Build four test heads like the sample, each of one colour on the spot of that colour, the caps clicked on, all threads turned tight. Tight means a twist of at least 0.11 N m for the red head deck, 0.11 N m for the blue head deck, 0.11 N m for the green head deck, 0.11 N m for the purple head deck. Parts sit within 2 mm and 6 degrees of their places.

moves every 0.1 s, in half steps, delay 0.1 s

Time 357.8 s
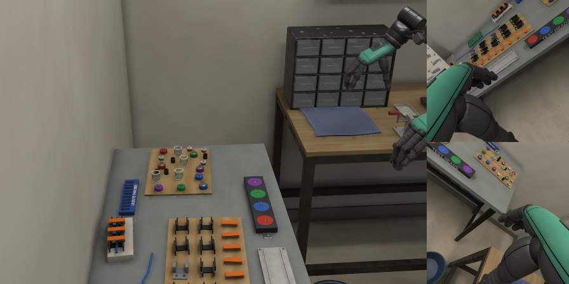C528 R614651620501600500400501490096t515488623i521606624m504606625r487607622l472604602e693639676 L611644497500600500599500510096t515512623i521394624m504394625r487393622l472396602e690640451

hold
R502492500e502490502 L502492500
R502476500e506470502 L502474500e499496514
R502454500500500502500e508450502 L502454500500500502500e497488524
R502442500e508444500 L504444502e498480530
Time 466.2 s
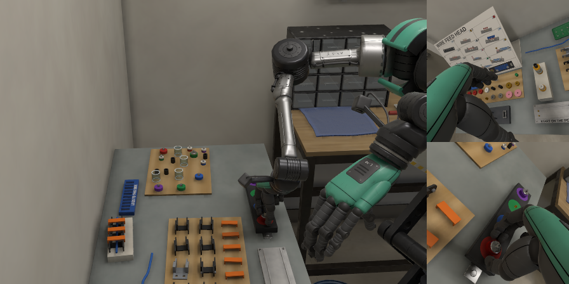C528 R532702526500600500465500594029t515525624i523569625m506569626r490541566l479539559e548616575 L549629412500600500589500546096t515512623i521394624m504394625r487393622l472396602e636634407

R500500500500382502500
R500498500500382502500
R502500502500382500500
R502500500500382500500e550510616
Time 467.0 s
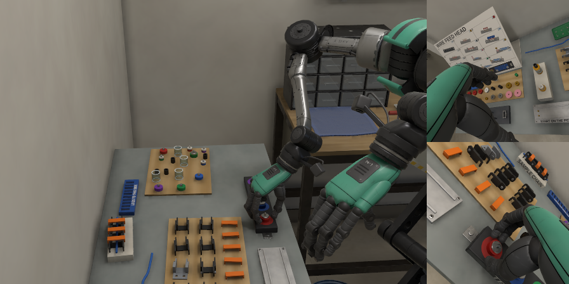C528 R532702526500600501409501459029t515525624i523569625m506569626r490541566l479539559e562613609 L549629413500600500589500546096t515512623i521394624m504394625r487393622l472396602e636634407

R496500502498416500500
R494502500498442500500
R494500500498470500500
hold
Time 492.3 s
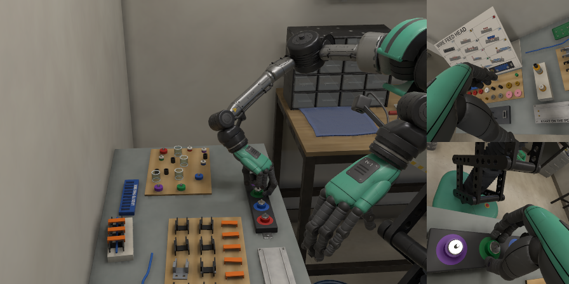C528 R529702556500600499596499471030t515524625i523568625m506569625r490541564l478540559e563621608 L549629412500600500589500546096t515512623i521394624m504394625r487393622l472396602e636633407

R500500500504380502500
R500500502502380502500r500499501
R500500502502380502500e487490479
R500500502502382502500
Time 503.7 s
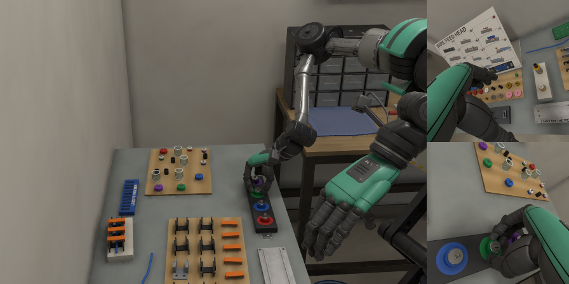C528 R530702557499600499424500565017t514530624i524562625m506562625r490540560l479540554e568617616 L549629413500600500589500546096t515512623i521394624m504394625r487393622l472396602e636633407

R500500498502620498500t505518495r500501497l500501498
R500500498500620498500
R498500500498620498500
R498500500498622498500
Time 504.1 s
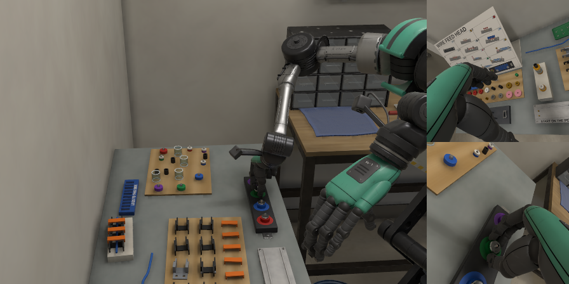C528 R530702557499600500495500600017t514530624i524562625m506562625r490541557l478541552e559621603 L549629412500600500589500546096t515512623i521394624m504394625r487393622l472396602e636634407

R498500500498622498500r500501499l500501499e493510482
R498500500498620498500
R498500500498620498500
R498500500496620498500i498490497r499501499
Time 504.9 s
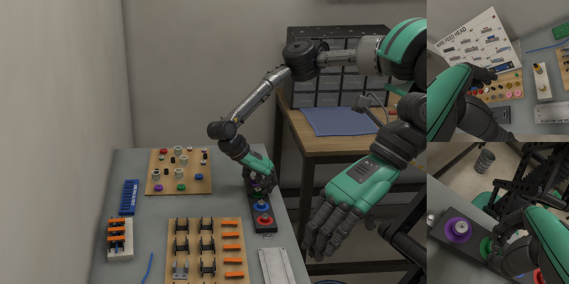C528 R529702556500600501600500497017t514530624i524562626m506562625r490543556l478542551e561624604 L549629412500600500589500546096t515512623i521394624m504394625r487393622l472396602e636633407

R500500502496620500500
R500500502496622502500t506518494m500494498
R500500502496622502500
R500500502498622502500
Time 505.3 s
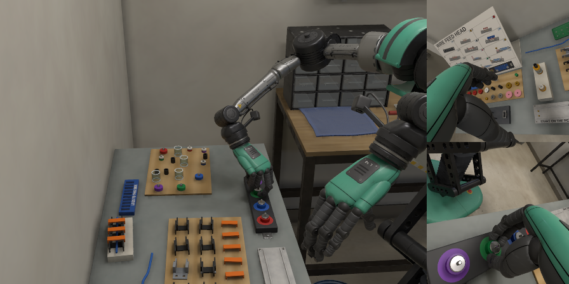C528 R529702557500600501566501425017t514530624i524562625m506561625r490543556l478542551e570620617 L549629412500600500589500546096t515512623i521394624m504394625r487393622l472396602e636633407

R500500504498618500500
R500500504498612502500
R502500502498596502500
R502500502498576502500
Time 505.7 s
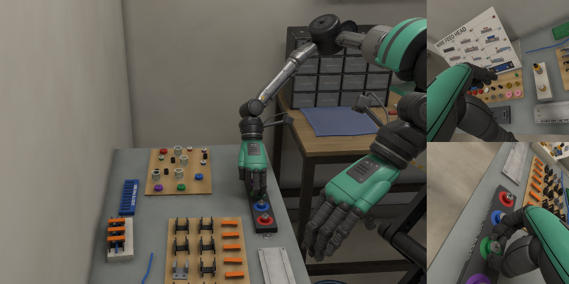C528 R529702557501600501493501400017t514530624i524562626m506562625r490543556l478542551e582612627 L549629412500600500589500546096t515512623i521394624m504394625r487393622l472396602e636633407

R500500500498546502500
R500500500498520502500
hold
hold
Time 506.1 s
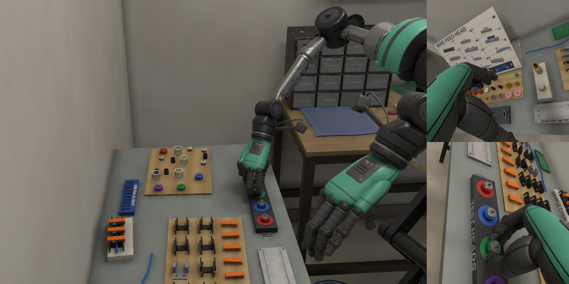C528 R529702557500600500458500409017t515530624i524563626m506562625r490543556l478542551e586609630 L549629413500600500589500546096t515512623i521394624m504394625r487393622l472396602e636633407

Rt504511497i499493498m500496499
R502498500500498500500t501502500i500499500m500499500
R502498500500494500500t500499500i500501500m500501500
R502496500500490500500t500499500i500501500m500502500
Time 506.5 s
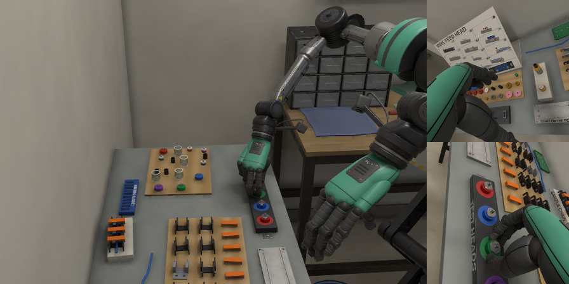C528 R529702557500600500459500409019t514529625i524564626m506562625r490543556l478542551e586609630 L549629412500600500589500546096t515512623i521394624m504394625r487393622l472396602e636633407

R502498500498478500500t500498500i500502500m500502500
R500498500498460502500t500498500i500502500m500502500
R498500500500432502500t500496500i499505500m500504500r500499502l500499502
R498498500500408500500i499504500m500505500r500499503l500499503
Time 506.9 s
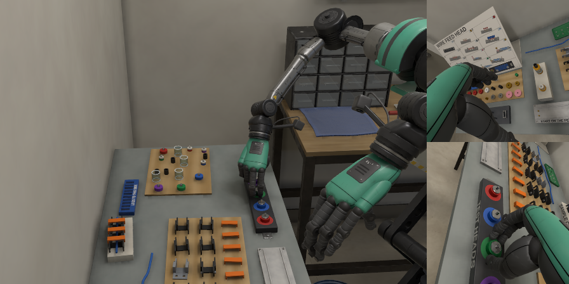C528 R529702557500600499478499403024t514527625i524566626m506566626r490543556l478542551e585610629 L550629412500600500589500546096t515512623i521394624m504394625r487393622l472396602e636633407

R498498498498392500500t501498500m500503500r500498507l501498506
R498498500498390500500t501500500l501499504e435538449
R498498500500390500500r500500503l500500503
R498498500502390500500i500499500r500500502l500500502
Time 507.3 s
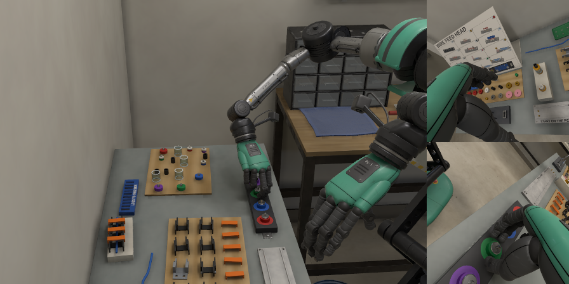C528 R529702557501600498548498412030t515525625i523569626m506569626r490540562l478540556e576617623 L549629413500600500589500546096t515512623i521394624m504394625r487393622l472396602e636633407

R500502500502388500500r500500502
R498500500502388500500r500500502
R498500500502390500500r500500502l501500501
R500500500502390500500
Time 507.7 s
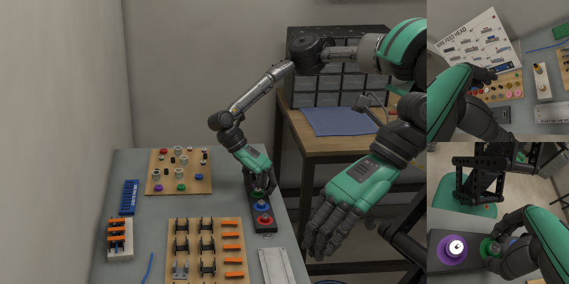C528 R529702557502600498595497470029t515525625i523569626m506569626r490540565l478540558e564623610 L549629412500600500589500546096t515512623i521394624m504394625r487393622l472396602e636633407

R500500500502390500500
R500500500504392500500l500499501e474502455
R498502500504410502500
R498504500502432502500
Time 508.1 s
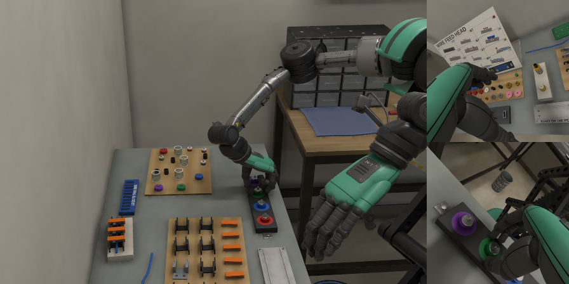C528 R530702557504600501591496542029t515525625i523569626m506569626r490540566l478539559e558625600 L549629412500600500589500546096t515512623i521394624m504394625r487393622l472396602e636633407

R500504500502464500500
R500502500502486500500
R500502500
Rt499500500
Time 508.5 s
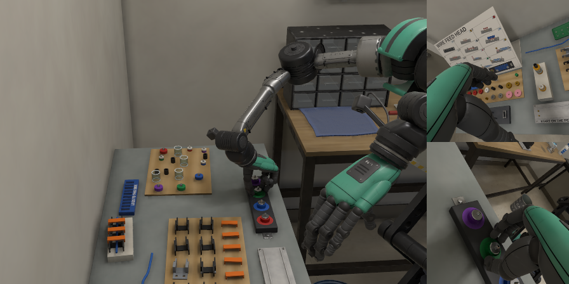C528 R529702557503600502578496562029t516525625i523569626m506569626r490540566l478539560e557625597 L550629412500600500589500546096t515512623i521394624m504394625r487393622l472396602e636633407

hold
Rt499505500i500493500m500494500
hold
Rt500506500i500492500m500494500
Rt500506500i500497500m500494500
Rt500501500i500498499m500497500
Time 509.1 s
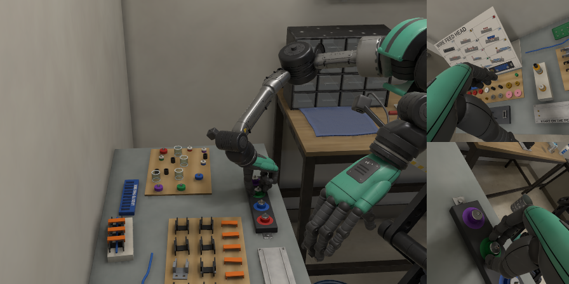C528 R529702557503600502578496562021t515528625i524563626m506564626r490540566l478539560e557625597 L549629412500600500589500546096t515512623i521394624m504394625r487393622l472396602e636633407

Rt501513496i499490497m500494497r500500499l501500499
Rt502526490i498484494m500489494r500500497l501500497
Rt504535485i496481493m499485492
R500502500500510500500r500500497l501501497
R500502502500528500500r500500497l501501497
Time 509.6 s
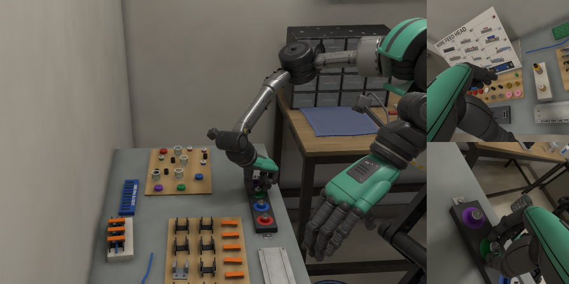C528 R529702557503600502579496562016t515530624i525561626m506561625r490540563l479539557e557625597 L549629412500600500589500546096t515512623i521394624m504394625r487393622l472396602e636633407

R500502502500552500500t504532486i497480492
R502502502500576500500m501486493r500500497l500500498
R502502500498592500500
R502502502498598500500r500501497l500500498
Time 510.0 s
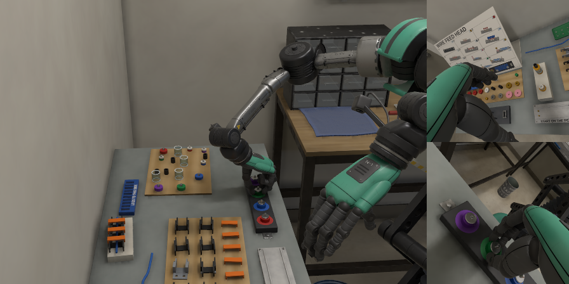C528 R529702557503600502594497534016t515531624i523561626m505561625r490540560l479540554e558625599 L549629412500600500589500546096t515512623i521394624m504394625r487393622l472396602e636633407

R500502502498598500500
R500502502500598498500
R500502500498600498500r500501499l500501499
R500502500498600500500
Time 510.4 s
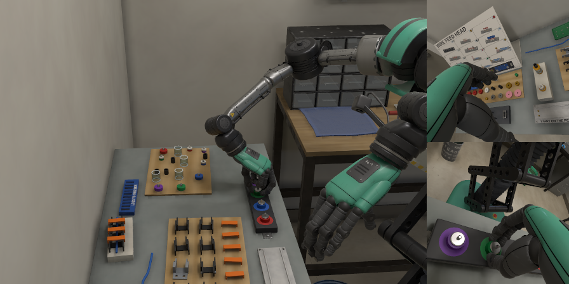C528 R529702557503600499595497470016t515530624i523561626m506561625r490541557l479540552e563624608 L550629412500600500589500546096t515512623i521394624m504394625r487393622l472396602e636633407

R500502502498586500500
R502500502498566500500r500501499l500501499
R500500500498548500500
R500502500500542500500
